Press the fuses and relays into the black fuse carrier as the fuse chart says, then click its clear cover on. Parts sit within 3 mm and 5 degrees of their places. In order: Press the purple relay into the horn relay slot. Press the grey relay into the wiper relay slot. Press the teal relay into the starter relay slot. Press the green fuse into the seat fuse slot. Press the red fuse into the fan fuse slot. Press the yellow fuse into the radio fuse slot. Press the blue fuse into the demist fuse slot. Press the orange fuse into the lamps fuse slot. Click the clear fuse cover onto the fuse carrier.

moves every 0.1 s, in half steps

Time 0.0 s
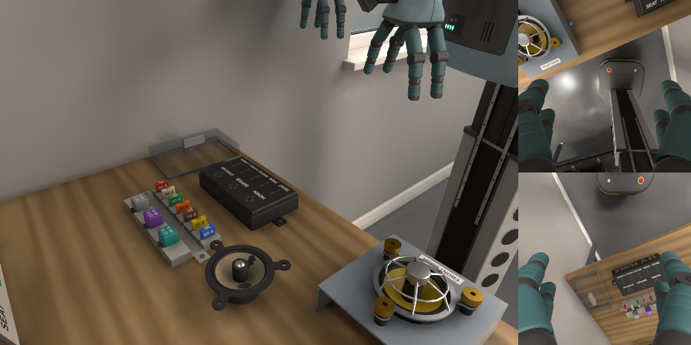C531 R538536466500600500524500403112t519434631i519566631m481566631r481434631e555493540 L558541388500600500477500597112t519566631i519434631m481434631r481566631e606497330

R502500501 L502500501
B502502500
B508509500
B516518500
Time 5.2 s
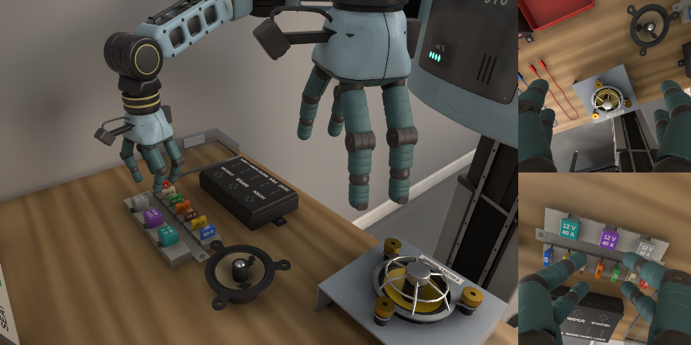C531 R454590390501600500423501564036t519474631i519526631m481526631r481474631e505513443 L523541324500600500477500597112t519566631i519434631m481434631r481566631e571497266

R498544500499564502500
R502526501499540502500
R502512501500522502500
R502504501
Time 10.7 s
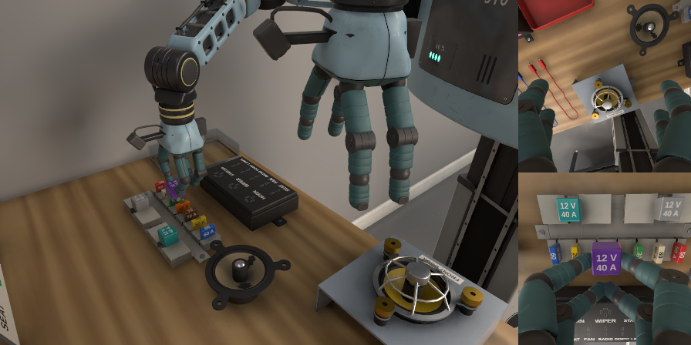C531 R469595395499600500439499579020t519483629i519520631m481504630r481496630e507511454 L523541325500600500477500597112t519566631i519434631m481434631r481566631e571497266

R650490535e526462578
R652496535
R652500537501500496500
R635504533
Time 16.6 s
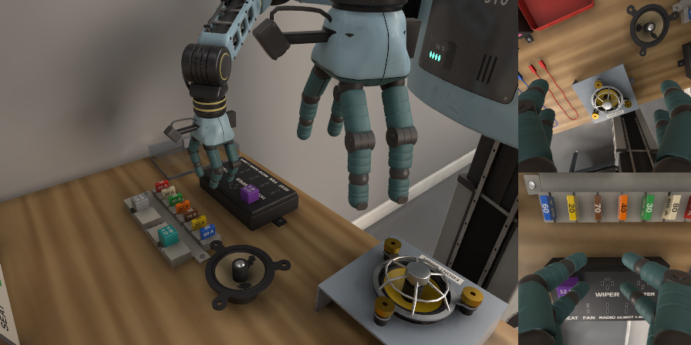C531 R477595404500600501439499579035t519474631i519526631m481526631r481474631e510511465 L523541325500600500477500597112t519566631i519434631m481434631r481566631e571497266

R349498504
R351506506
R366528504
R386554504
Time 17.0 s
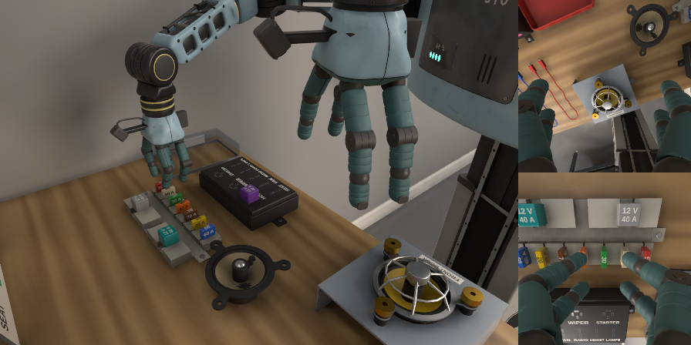C531 R454596404501600500439500579035t519474631i519526631m481526631r481474631e507516454 L523541325500600499477500597112t519566631i519434631m481434631r481566631e571497266

R425570505
R460574503
R486562503
R499546502500500502500
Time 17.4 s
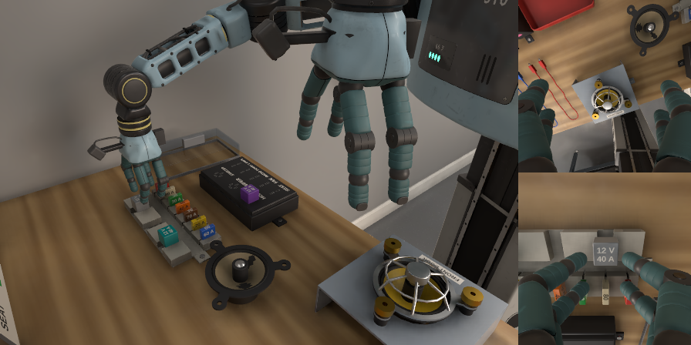C531 R444607404501600500439500579035t519474631i519526631m481526631r481474631e506526442 L523541324500600500477500597112t519566631i519434631m481434631r481566631e571497266

hold
R502512501
hold
hold
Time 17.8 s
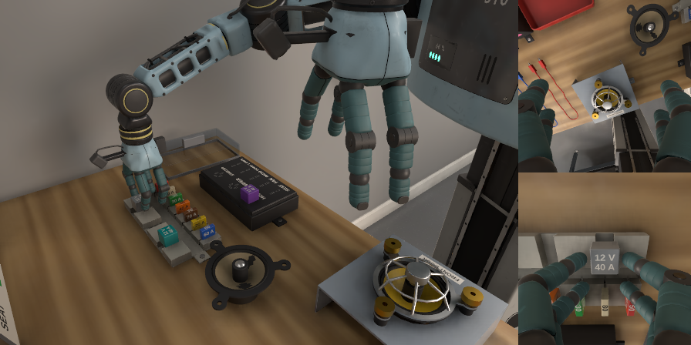C531 R444610404500600500439500579035t519474631i519526631m481526631r481474631e507528441 L523541324500600500477500597112t519566631i519434631m481434631r481566631e571497266

hold
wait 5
Rt500504500i500495500m500495500r500505500
hold
Rt500504500m500495500r500505500
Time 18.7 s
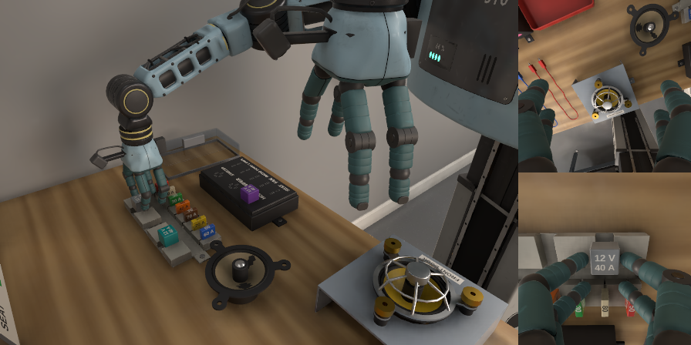C531 R444610404500600500439500579032t519476631i519524631m481524631r481476631e507528441 L523541324500600500477500597112t519566631i519434631m481434631r481566631e571497266

Rt500504500i500495500m500495500r500505500
Rt500504500i500495500m500495500r500505500
Rt500499500i500500501m500495500r500505500
Rt500499500i500501500m500495500r500505500
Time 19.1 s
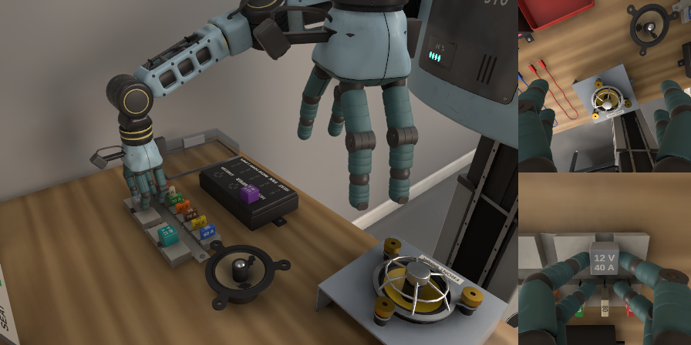C531 R444610404500600500439500579025t519479631i519521632m481518631r481483631e507528441 L523541324500600500477500597112t519566631i519434631m481434631r481566631e571497266

Rm500495500r500505500
Rm500495500r500505500
Rm500495500r500505500
Rm500495500r500505500
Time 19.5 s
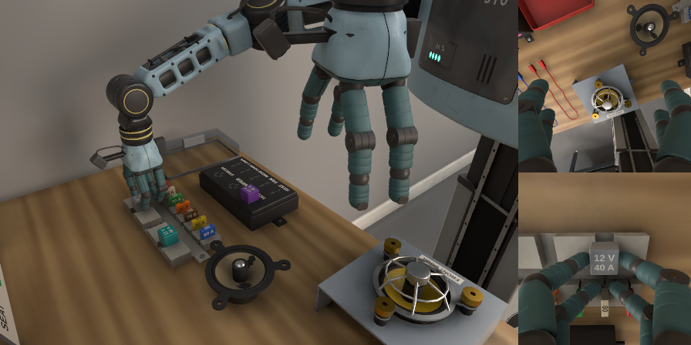C531 R444610404500600500439500579027t519478631i519522631m481512631r481488631e507528441 L523541324500600500477500597112t519566631i519434631m481434631r481566631e571497266

Rm500495500r500505500
Rm500495500r500505500
Ri500499500
Rt500515494i500476490m500479488r500521488
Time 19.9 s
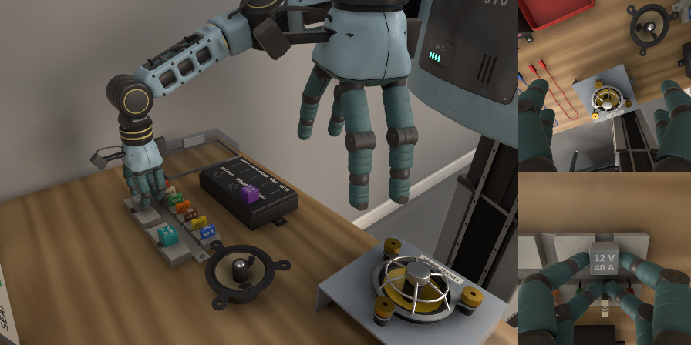C531 R444610404500600500439500579027t519478631i519522631m481508631r481493631e507528441 L523541324500600500477500597112t519566631i519434631m481434631r481566631e571497266

Rt500505500i500495500m500497500r500503500
Rt500505499i500491498m500490496r500509496
Rt500520492i500470485m500471481r500529481
Rt500532481i500453465m500457459r500543459
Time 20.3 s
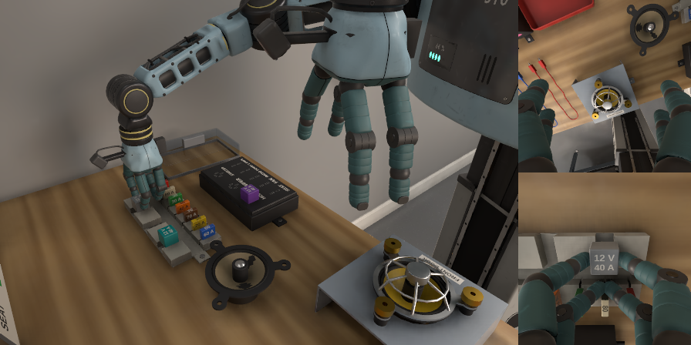C531 R444610404500600500439500579023t519480631i519519631m481505631r481494631e507528441 L523541324500600500477500597112t519566631i519434631m481434631r481566631e571497266

Rt500536477i500450458m500455451r500546451
R504492501i500450458m500455451
R505482503t500534479i500450457
R507466503m500455452e496474511
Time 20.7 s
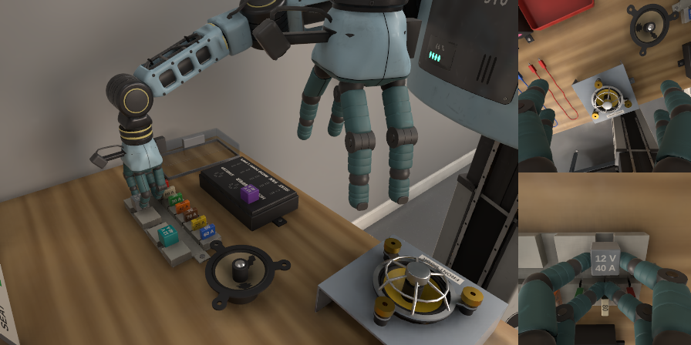C531 R444610404500600500439500579020t519482629i519519631m481504630r481495631e506527441 L523541324500600500477500597112t519566631i519434631m481434631r481566631e571497266

R509446502
R522426505
R548414512
R576418517
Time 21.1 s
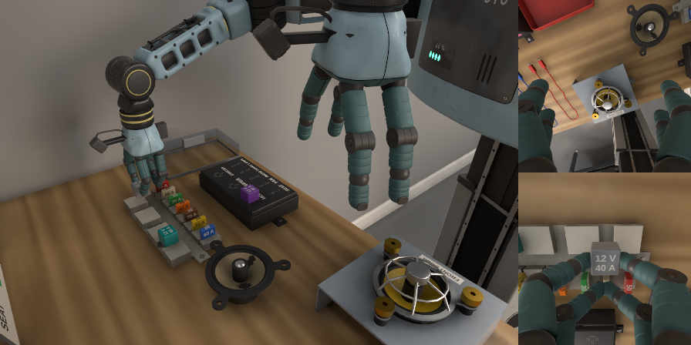C531 R446602405500600500439500579020t519482629i519519631m481504630r481495631e506520448 L523541324500600500477500597112t519566631i519434631m481434631r481566631e571497266

R602432524
R619454528e530448604
R630474530e535462597
R634488529e536474586
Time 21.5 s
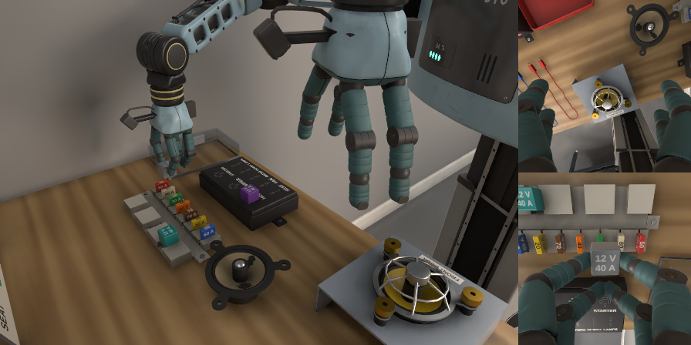C531 R462592409499600500439499579020t519482629i519519631m481504630r481495631e510511464 L523541325500600500477500597112t519566631i519434631m481434631r481566631e571497266

R638496528e539480579
R636502528
R634508529
R614520523
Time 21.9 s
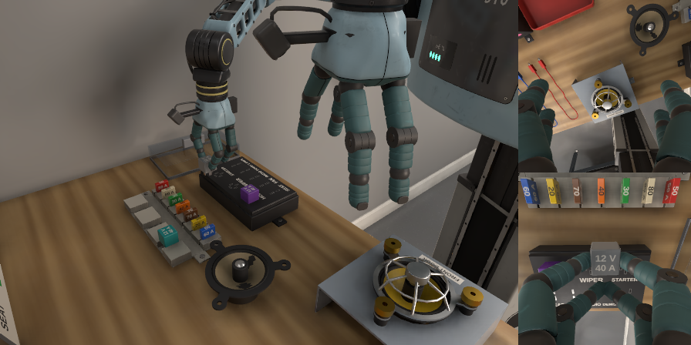C531 R483592413499600500439499579020t519482629i519519631m481504630r481495631e516509476 L523541325500600500477500597112t519566631i519434631m481434631r481566631e571497266

R582534516
R549542509500500498500
R524542505
R511532502
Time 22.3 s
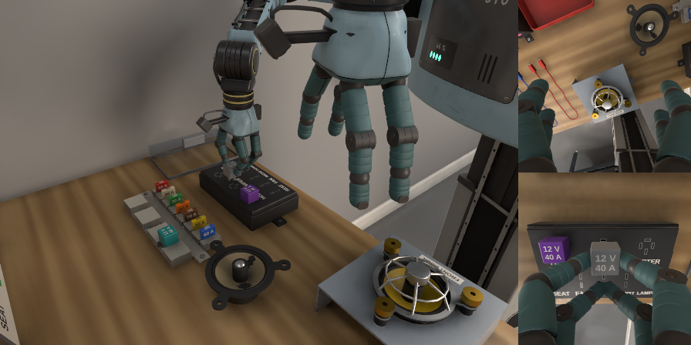C531 R493597415500600500439500579020t519482629i519519631m481504630r481495631e518511480 L523541325500600500477500597112t519566631i519434631m481434631r481566631e571497266

R506518501
R504508501
hold
hold
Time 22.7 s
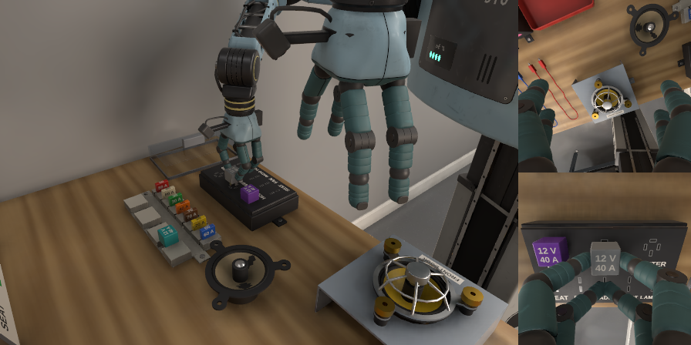C531 R493600415500600500439500579020t519482629i519519631m481504630r481495631e518512480 L523541325500600500477500597112t519566631i519434631m481434631r481566631e571497266

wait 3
R502498500
R501498498
hold
Rt499533480i501450456
hold
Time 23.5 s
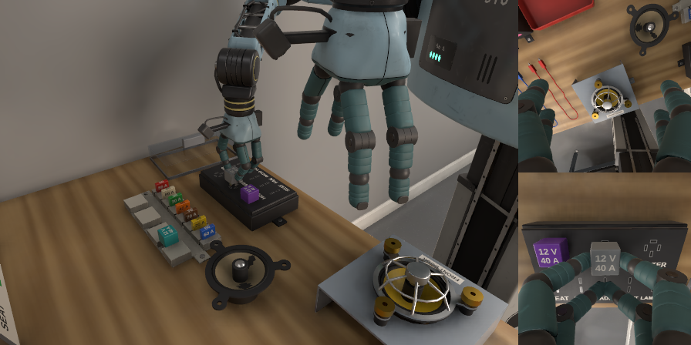C531 R493600415500600500439500579020t519482629i519519631m481504630r481495631e518512479 L523541325500600500477500597112t519566631i519434631m481434631r481566631e571497266

hold
R500502502500498502500
R500506502
R500510502
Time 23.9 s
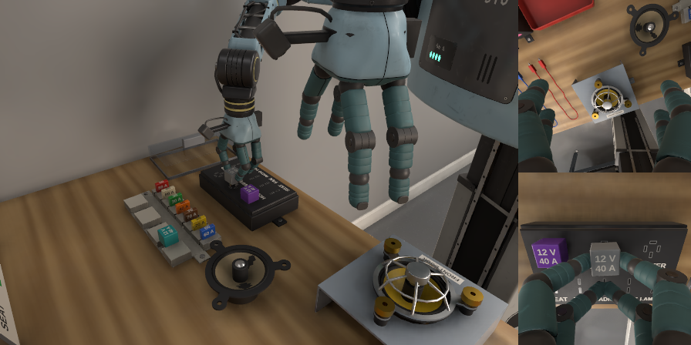C531 R493600415499600500438499579020t518482629i519519631m481504630r481495631e518512479 L523541325500600500477500597112t519566631i519434631m481434631r481566631e571497266

R502514501500498500500
R502516500
R502520500e494504491
R504524501e491502486
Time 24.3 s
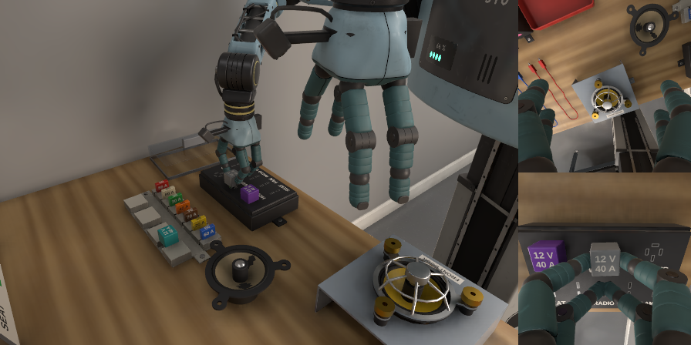C531 R493602415499600500438499578020t518482629i519519631m481504630r481495631e518513479 L523541325500600500477500597112t519566631i519434631m481434631r481566631e571497266

R504530501e491504486
R504534501e491512486
R504536501t501534479i500450459
R503534503
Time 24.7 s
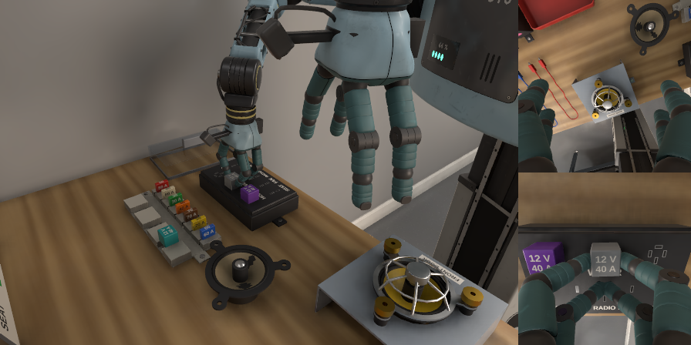C531 R493604415498600500438499578020t519483629i519519630m481504630r481495631e517513478 L523541325500600500477500597112t519566631i519434631m481434631r481566631e571497266

R502526501
R503510503
R503496503
R503492503
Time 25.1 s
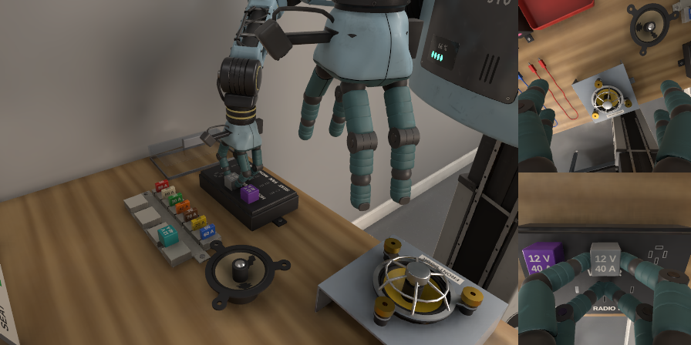C531 R493604415498600500438499578020t519483629i519519630m481504630r481495631e517513478 L523541324500600500477500597112t519566631i519434631m481434631r481566631e571497266

hold
R502494501
hold
hold
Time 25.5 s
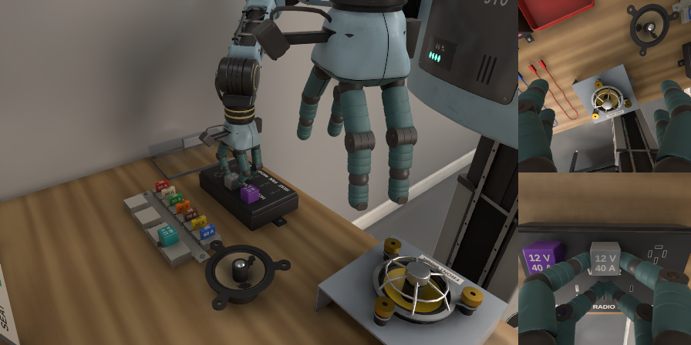C531 R493604415499600501437499578020t519483629i519519630m481504630r481495631e517513478 L523541324500600500477500597112t519566631i519434631m481434631r481566631e571497266

hold
R502498501t499527486i500458473m500462467r500539467
R502500501t500510497i500483494m500484492r500516492
R502502501t500499500i500501500m500501500r500499500
R502506501t500497500i500503500m500503500r500497500
R502508501t500496500i500505500m500505500r500495500
